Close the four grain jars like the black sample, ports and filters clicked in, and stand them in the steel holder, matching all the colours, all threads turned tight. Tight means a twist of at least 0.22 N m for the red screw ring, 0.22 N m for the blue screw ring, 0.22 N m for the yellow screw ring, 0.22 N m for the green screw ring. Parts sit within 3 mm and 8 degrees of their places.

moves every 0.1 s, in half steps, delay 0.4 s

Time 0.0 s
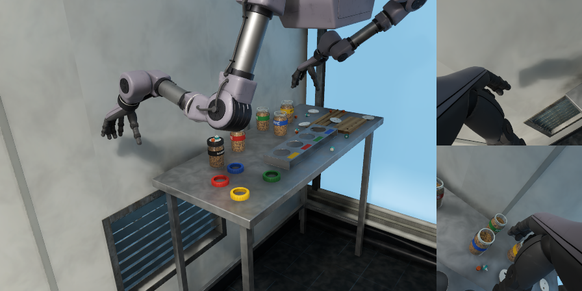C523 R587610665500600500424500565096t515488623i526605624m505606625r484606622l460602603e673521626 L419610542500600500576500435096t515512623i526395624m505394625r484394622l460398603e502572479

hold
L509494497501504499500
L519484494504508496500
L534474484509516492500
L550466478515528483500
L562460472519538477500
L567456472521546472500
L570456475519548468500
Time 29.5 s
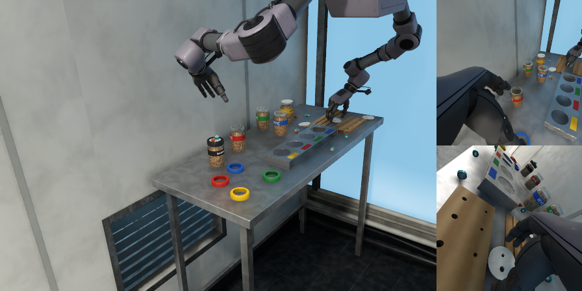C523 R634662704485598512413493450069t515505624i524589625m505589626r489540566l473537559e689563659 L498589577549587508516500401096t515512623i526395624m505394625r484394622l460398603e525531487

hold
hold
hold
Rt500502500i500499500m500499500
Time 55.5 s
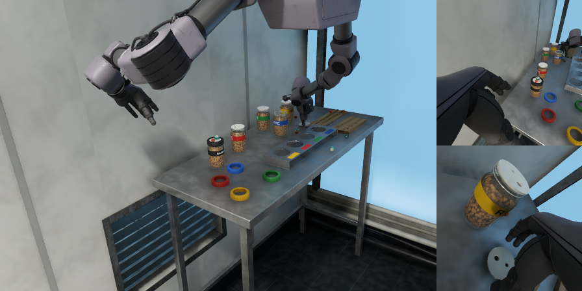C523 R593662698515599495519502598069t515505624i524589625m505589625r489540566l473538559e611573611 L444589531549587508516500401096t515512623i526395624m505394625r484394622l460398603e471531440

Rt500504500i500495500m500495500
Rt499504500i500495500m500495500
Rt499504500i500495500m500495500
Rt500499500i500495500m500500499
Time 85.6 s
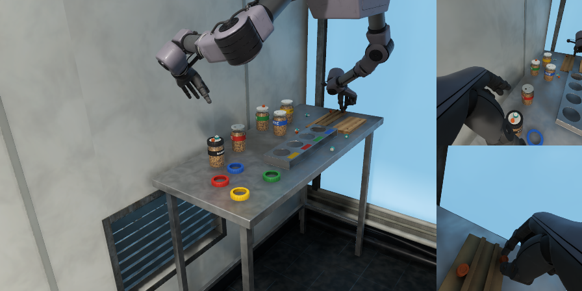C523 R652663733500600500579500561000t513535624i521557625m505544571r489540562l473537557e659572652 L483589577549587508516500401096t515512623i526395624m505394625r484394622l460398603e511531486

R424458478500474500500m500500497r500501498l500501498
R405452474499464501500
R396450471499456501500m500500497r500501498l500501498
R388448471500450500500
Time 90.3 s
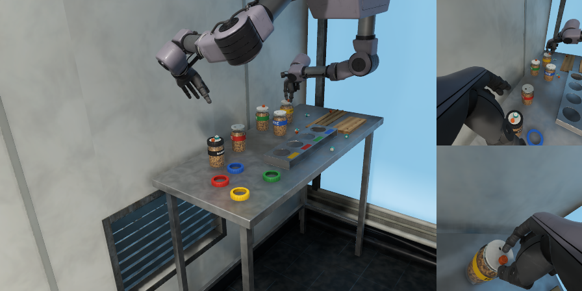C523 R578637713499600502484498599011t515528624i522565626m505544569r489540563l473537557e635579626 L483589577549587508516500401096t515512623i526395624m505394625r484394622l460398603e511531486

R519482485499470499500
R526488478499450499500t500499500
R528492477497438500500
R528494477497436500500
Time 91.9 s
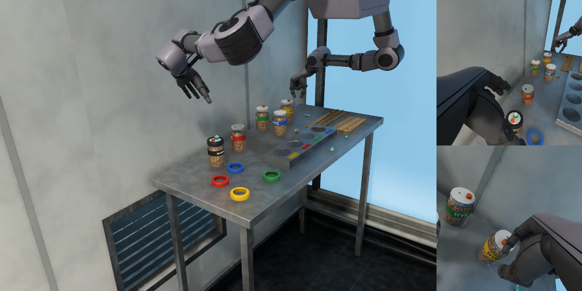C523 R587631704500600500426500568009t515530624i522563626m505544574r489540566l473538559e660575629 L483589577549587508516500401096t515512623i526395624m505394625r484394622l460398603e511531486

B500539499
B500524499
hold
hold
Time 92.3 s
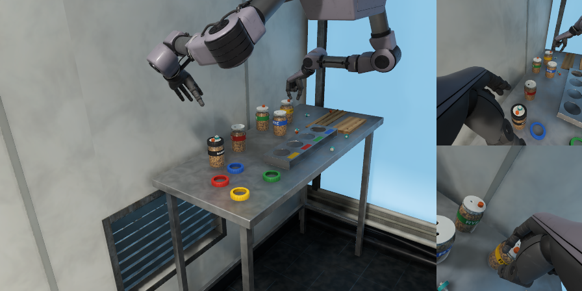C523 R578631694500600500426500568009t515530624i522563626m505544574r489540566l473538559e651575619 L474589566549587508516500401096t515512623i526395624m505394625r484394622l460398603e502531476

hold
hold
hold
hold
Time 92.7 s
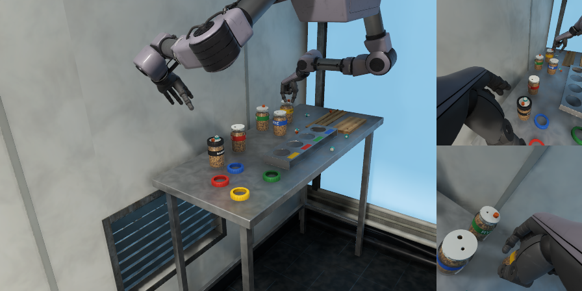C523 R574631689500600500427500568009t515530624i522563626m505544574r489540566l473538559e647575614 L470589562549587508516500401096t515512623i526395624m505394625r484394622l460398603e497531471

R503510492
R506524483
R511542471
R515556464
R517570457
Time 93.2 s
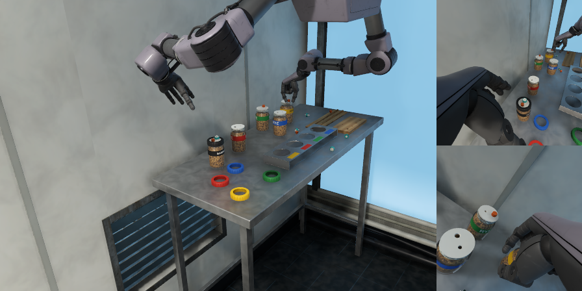C523 R574631690500600500427500568009t515530624i522563626m505544574r489540566l473538559e647575614 L471589562549587508516500401096t515512623i526395624m505394625r484394622l460398603e498531471

R518576455
R517570459
R515556467
R509540475
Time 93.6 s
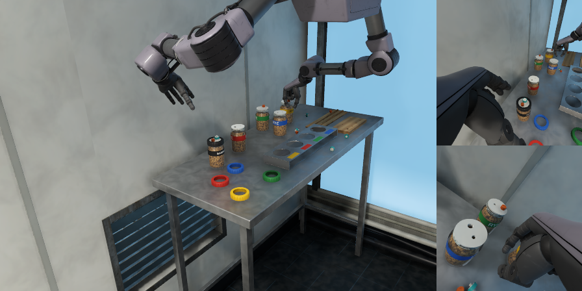C523 R577640683500600500427500568009t515530624i522563626m505544574r489540566l473538559e647575607 L470589562549587508516500401096t515512623i526395624m505394625r484394622l460398603e498531471

R506526483
R503514492
R503508497
hold
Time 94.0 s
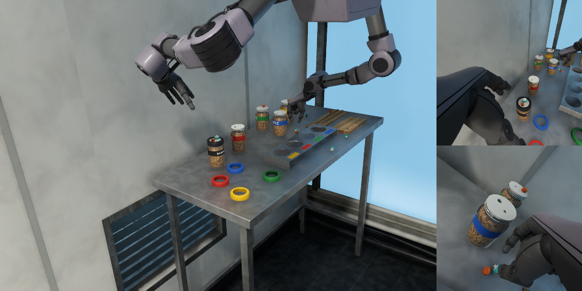C523 R580654675500600500427500568009t515530624i522563626m505544574r489540566l473538559e645574601 L470589562549587508516500401096t515512623i526395624m505394625r484394622l460398603e498531471

hold
hold
R499504501t500498500i500502500
R499510501
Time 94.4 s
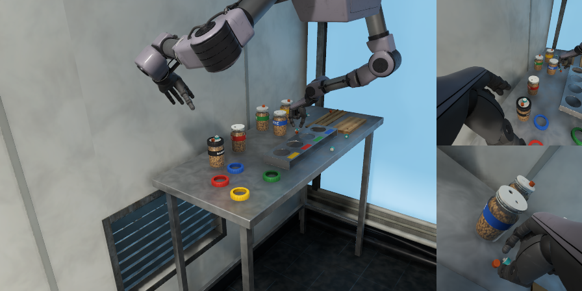C523 R581657674500600500427500568009t515530624i522563626m505544574r489540566l473538559e645574601 L470589562549587508516500401096t515512623i526395624m505394625r484394622l460398603e498531471

R500516500
R500520500
R500520500
R500520500
R501520499
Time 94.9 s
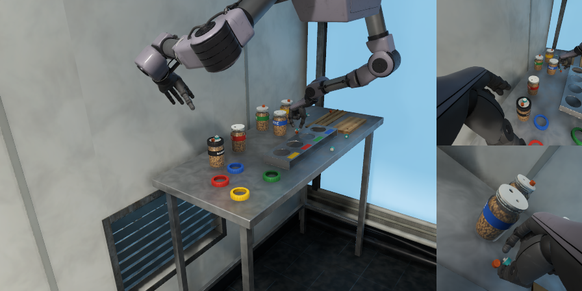C523 R581658674500600500427500568011t515528624i522565626m505544574r489540566l473538559e644575601 L470589562549587508516500401096t515512623i526395624m505394625r484394622l460398603e498531471

R500516500t500502500i500497500
Rt500506500i499494500
R499502501
Rt500505500i499494500
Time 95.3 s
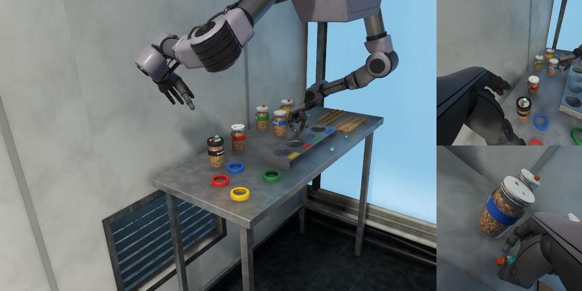C523 R581663674500600500427500568012t515528624i522565626m505544574r489540566l473538559e643575602 L470589562549587508516500401096t515512623i526395624m505394625r484394622l460398603e498531471

Rt500505500i499494500
Rt500502500
Rt501504499i500495498
Rt501508497i499491496m500500497r500500498l500500498
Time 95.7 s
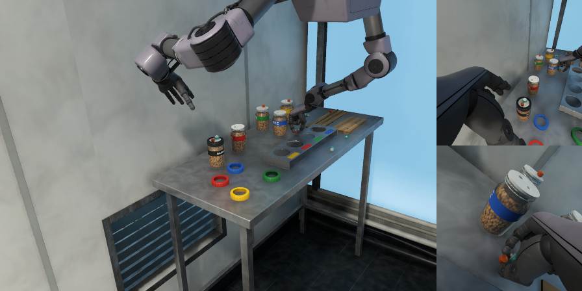C523 R581664674500600500427500568004t515533624i522560626m505544574r489540566l473538559e642576603 L470589562549587508516500401096t515512623i526395624m505394625r484394622l460398603e498531471

Rt502512496i499489495r500500497
Rm500500497l500500497
Rt502513496i499489496m500500497r500500497
R500498500500498500500m500500497r500500497l500500498
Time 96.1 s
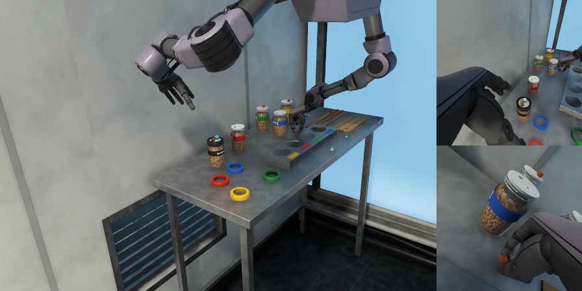C523 R581664674500600500427500568002t515533625i521557626m505544574r489540566l473538559e642576603 L470589562549587508516500401096t515512623i526395624m505394625r484394622l460398603e498531471

R500484500t502509498i499492497m500500497l500500498
R500464500500496500500t503506499i499493498m500500497r500500497l500500498
R500440500500490500500m500500497l500501498
R500420500500484500500t503507498r500501498
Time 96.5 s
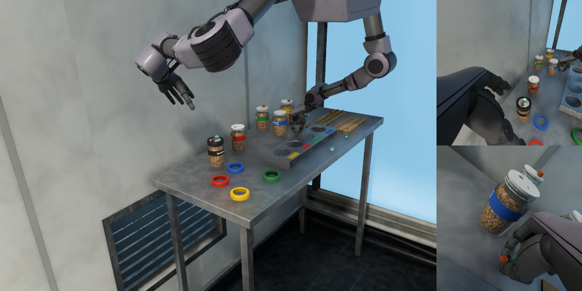C523 R581664674500600500426500568000t514535624i521557626m505544570r489540562l473538556e642576603 L470589562549587508516500401096t515512623i526395624m505394625r484394622l460398603e498531471

R497402500500480500500i499492497l500501499
R492398500499478499500t502509497i499491496m500501499r500501499l500501499
R470406500499476499500t502510497i499490496m500501498r500501499l500501498
R448424503499476501500t503511497i499489496r500501498
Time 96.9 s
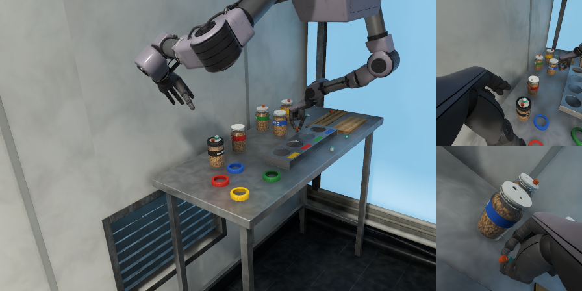C523 R581655674500600500423500564001t514534625i521557626m505544566r489540559l473538554e648574601 L470589562549587508516500401096t515512623i526395624m505394625r484394622l460398603e498531471

R425444505499478501500t503512496i499488495m500500498
R416466504500480500500r500501499l500501499
R421488503500482500500
R441510501499486501500
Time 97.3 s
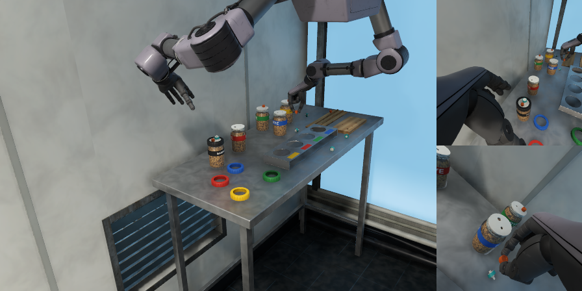C523 R577635674501600500414500550001t514535624i521557626m505545564r488542557l472539552e650573604 L471589562549587508516500401096t515512623i526395624m505394625r484394622l460398603e498531471

R469524502
R487528501500496500500
R497520500
R500508500
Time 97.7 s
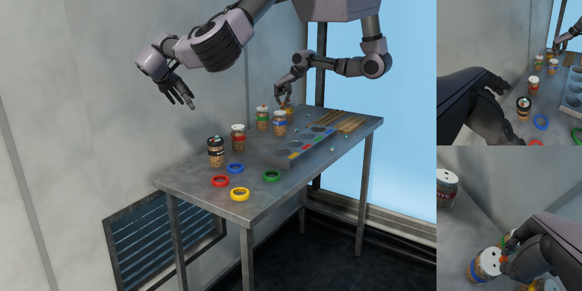C523 R560629674500600500407500538001t514535624i521557625m505545563r488543556l472540551e635578606 L470589562549587508516500401096t515512623i526395624m505394625r484394622l460398603e498531471

R500502500
hold
hold
hold
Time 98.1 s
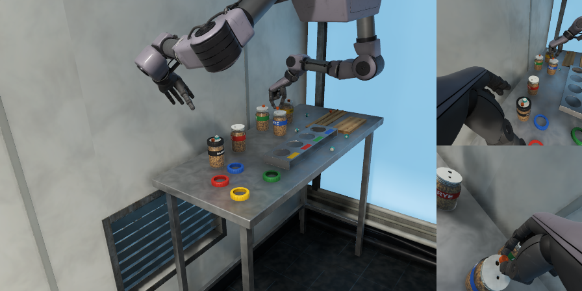C523 R558634675500600500406500535001t514535624i521557625m505545563r488543556l472540551e632578607 L470589562549587508516500401096t515512623i526395624m505394625r484394622l460398603e498531471

hold
R500504500500500503500
R501506501
R503506500
R500506500501502501500t504512497i499488496
R499508499
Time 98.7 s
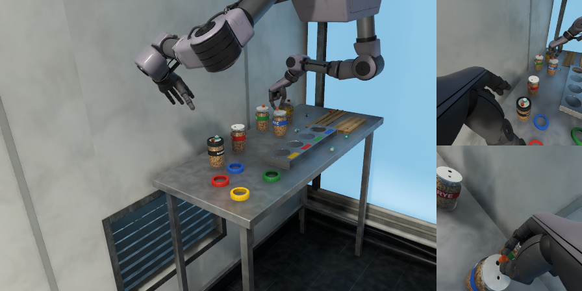C523 R558634675500600500406500535001t514535624i521557625m505545563r488543556l472540551e633578607 L470589562549587508516500401096t515512623i526395624m505394625r484394622l460398603e498531471

R500508500500500500500
R500508500
R500506500
hold
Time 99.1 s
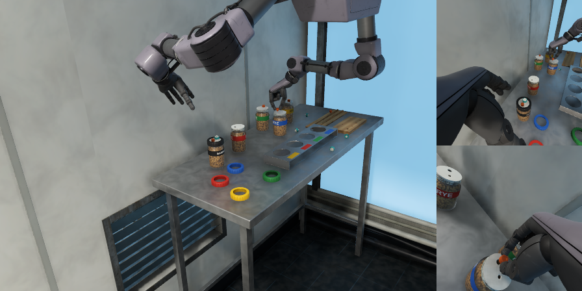C523 R558635675498600501407498536001t514535624i521557626m505545563r488543556l472540551e633578606 L470589562549587508516500401096t515512623i526395624m505394625r484394622l460398603e498531471

hold
hold
Rt502506498i499494498
R500500500500498500500t500499500i500499500
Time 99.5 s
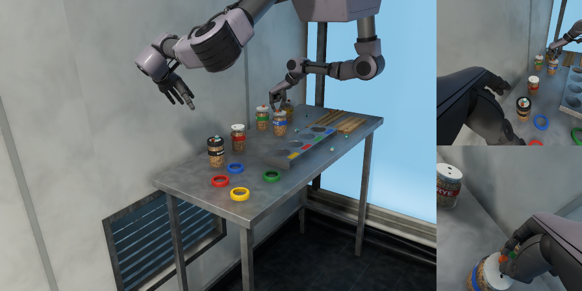C523 R558637675498600501407498535001t514535624i521557626m505545563r488543556l472540551e633578606 L470589562549587508516500401096t515512623i526395624m505394625r484394622l460398603e498531471

Ri500501500
hold
Rt501500500i500501500
Rt500499500i500501500
Rt500495500i500505500m500500501
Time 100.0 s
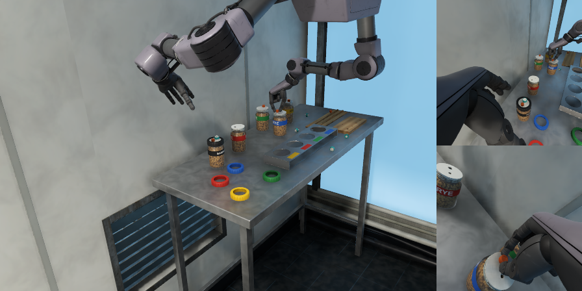C523 R558637675498600501406498535003t514533625i521558626m505545563r488543556l472540551e633578607 L470589562549587508516500401096t515512623i526395624m505394625r484394622l460398603e498531471

Rt500494500i500506499m500499505r500498504l500499504
Rt500496500m500500506r500499505
Ri500502500m500500506r500499505l500499504
Rt501500500m500500506r500499506l500499504
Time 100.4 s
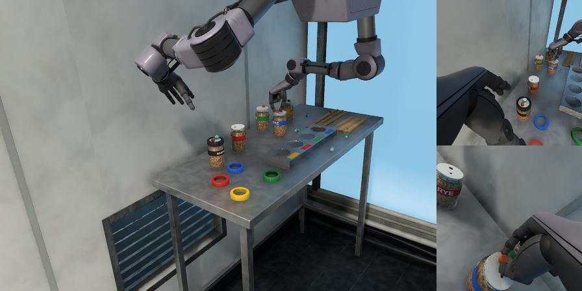C523 R558637675498600501406498535005t514532625i522560626m505545563r488543556l472540551e633578607 L470589562549587508516500401096t515512623i526395624m505394625r484394622l460398603e498531471

R500494500m500499505l500499504
R501486501r500499504l500499503
R504480504m500500502l500499502
R511478509
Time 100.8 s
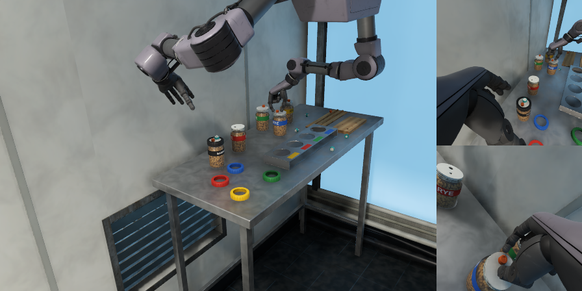C523 R558637675498600501406498535012t514528625i522565626m505544569r488541561l473539555e633578607 L470589562549587508516500401096t515512623i526395624m505394625r484394622l460398603e498531471

R530482524
R551486540499500499500
R558490547
R552492544
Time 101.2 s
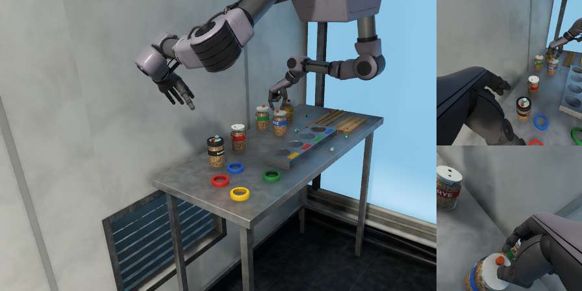C523 R558634675498600501406498535011t515528625i522565626m505543574r489540566l473538559e635578608 L470589562549587508516500401096t515512623i526395624m505394625r484394622l460398603e498531471

R539498530499500499500
R528498521
R514500512
R507500504501500499500
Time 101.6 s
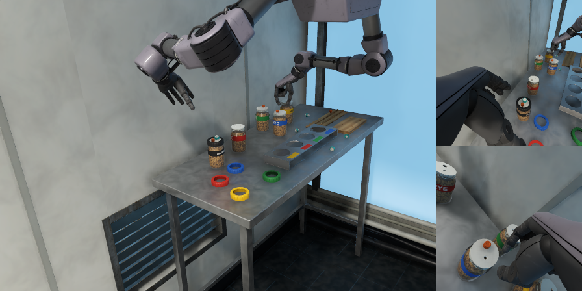C523 R568631683499600500406499535012t515528625i522565626m505544574r489540566l473538559e649574619 L471589562549587508516500401096t515512623i526395624m505394625r484394622l460398603e498531471

hold
hold
hold
hold
